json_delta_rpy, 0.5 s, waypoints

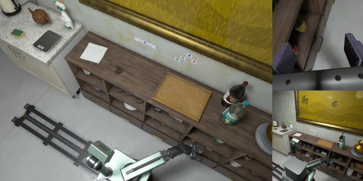R 459 -379 69, 33 -72 -61, -91 -41 -1, 94. Base. Camera -61 -113 1764, 40 24 -89, 51 -86 0

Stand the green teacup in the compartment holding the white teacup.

{"arm": {"position": {"x": 1.9, "y": -13.2, "z": 11.7}, "rotation": {"roll": -4.3, "pitch": -1.4, "yaw": 2.2}}, "base": {"forward": 0.1, "left": 0.2, "turn_left": 0.0}}
